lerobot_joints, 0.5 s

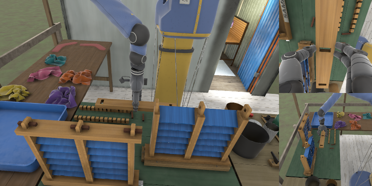R joints 99 46 -121 102 -64 1 -36, 751 -334 1036, 1 0 -100, -100 0 -1, 54, tips 0 -40 176, 15 37 178, -15 37 178. Torso joints 927. Base. Camera 1442 -305 1613, -81 -2 -59, -5 100 4
{"j1.pos": 99.3, "j2.pos": 45.7, "j3.pos": -121.4, "j4.pos": 101.7, "j5.pos": -64.5, "j6.pos": 0.7, "j7.pos": -35.6, "grip.pos": 35, "thumb_x.pos": 0.0, "thumb_y.pos": -39.6, "thumb_z.pos": 176.3, "index_x.pos": 15.2, "index_y.pos": 37.0, "index_z.pos": 177.9, "middle_x.pos": -15.2, "middle_y.pos": 36.7, "middle_z.pos": 177.5, "t1.pos": 927.5, "forward.pos": 0.0, "left.pos": 0.0, "turn_left.pos": 0.0}

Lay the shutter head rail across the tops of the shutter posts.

{"j1.pos": 103.4, "j2.pos": 39.2, "j3.pos": -117.3, "j4.pos": 104.5, "j5.pos": -69.5, "j6.pos": 5.0, "j7.pos": -26.4, "grip.pos": 26, "thumb_x.pos": 0.0, "thumb_y.pos": -17.1, "thumb_z.pos": 170.5, "index_x.pos": 15.2, "index_y.pos": 18.5, "index_z.pos": 173.6, "middle_x.pos": -15.2, "middle_y.pos": 18.7, "middle_z.pos": 173.2, "t1.pos": 927.9, "forward.pos": 0.0, "left.pos": 0.0, "turn_left.pos": 0.0}
